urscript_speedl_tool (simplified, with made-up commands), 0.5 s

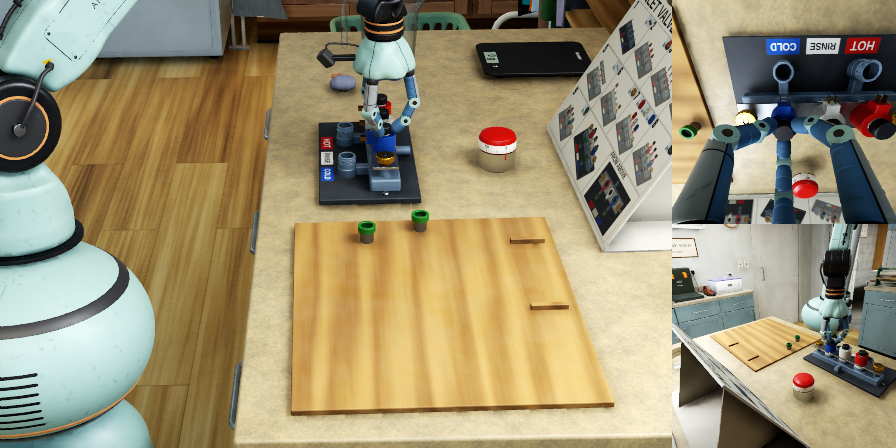R 65 737 1591, 1 100 1, 50 -1 87, 19, tips 0 -17 146, 15 9 146, -15 8 147. Base. Camera 1697, -1 50 87, 100 2 0

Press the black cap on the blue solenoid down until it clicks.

speedl(in_tool([0.000, 0.000, 0.000, 0.00, 0.00, 0.00]), a=5)
rq_move(192)
set_thumb([0.000, -0.042, 0.010])
set_index([0.044, 0.024, 0.014])
set_middle([-0.046, 0.027, 0.013])
set_base([0.000, 0.000, 0.000])
